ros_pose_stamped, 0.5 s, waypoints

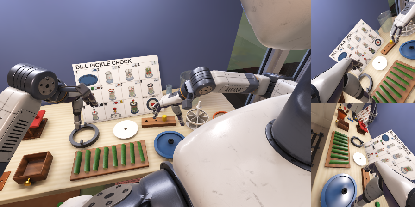R 439 -25 137, 0 0 -100, 72 69 0, 96, tips 15 -12 123, 21 106 124, 4 106 125, -13 107 122, -28 104 102. L 487 263 233, 0 0 -100, -85 53 0, 96, tips 15 12 123, 21 -106 124, 4 -106 125, -13 -107 122, -28 -104 102. Base. Camera 2 203 621, 72 -29 -63, -39 -92 -2
right_pose: {position: {x: 0.4393, y: -0.0246, z: 0.1374}, orientation: {x: -0.391, y: -0.921, z: 0.001, w: 0.001}}
right_gripper: {position: 0.0960}
right_thumb: {thumb_x: 0.0150, thumb_y: -0.0120, thumb_z: 0.1231}
right_index: {index_x: 0.0211, index_y: 0.1057, index_z: 0.1242}
right_middle: {middle_x: 0.0040, middle_y: 0.1063, middle_z: 0.1253}
right_ring: {ring_x: -0.0125, ring_y: 0.1068, ring_z: 0.1216}
right_little: {little_x: -0.0281, little_y: 0.1044, little_z: 0.1022}
left_pose: {position: {x: 0.4865, y: 0.2634, z: 0.2328}, orientation: {x: -0.483, y: 0.876, z: 0.001, w: 0.001}}
left_gripper: {position: 0.0960}
left_thumb: {thumb_x: 0.0151, thumb_y: 0.0120, thumb_z: 0.1231}
left_index: {index_x: 0.0211, index_y: -0.1057, index_z: 0.1242}
left_middle: {middle_x: 0.0040, middle_y: -0.1062, middle_z: 0.1253}
left_ring: {ring_x: -0.0125, ring_y: -0.1069, ring_z: 0.1215}
left_little: {little_x: -0.0281, little_y: -0.1044, little_z: 0.1022}
base: {forward: 0.0000, left: 0.0000, turn_left: 0.000}

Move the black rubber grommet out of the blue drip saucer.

right_pose: {position: {x: 0.4178, y: -0.0324, z: 0.0620}, orientation: {x: -0.360, y: -0.933, z: 0.002, w: 0.001}}
right_thumb: {thumb_x: 0.0149, thumb_y: -0.0119, thumb_z: 0.1231}
right_index: {index_x: 0.0211, index_y: 0.1056, index_z: 0.1243}
right_middle: {middle_x: 0.0039, middle_y: 0.1062, middle_z: 0.1253}
right_ring: {ring_x: -0.0126, ring_y: 0.1067, ring_z: 0.1216}
right_little: {little_x: -0.0281, little_y: 0.1043, little_z: 0.1022}
left_pose: {position: {x: 0.4865, y: 0.2634, z: 0.2328}, orientation: {x: -0.483, y: 0.876, z: 0.002, w: 0.001}}
base: {forward: 0.0000, left: -0.0001, turn_left: 0.000}
